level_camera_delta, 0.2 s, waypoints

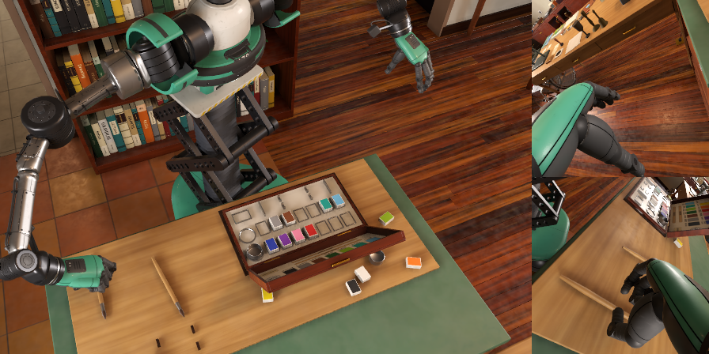R -396 1038 493, -1 100 1, 92 0 39, 12, tips 17 28 106, 17 66 107, 7 44 74, -10 40 66, -22 39 60. L 409 927 1083, 1 100 0, -73 1 69, 96, tips 15 12 123, 21 -106 124, 4 -106 125, -13 -107 122, -28 -104 102. Base. Camera 1075, 0 79 61, 100 0 0

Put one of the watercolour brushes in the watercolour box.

R500504500499500500501t500500500i500500500m500500500r500500500l500500500 L500500500 B500500500
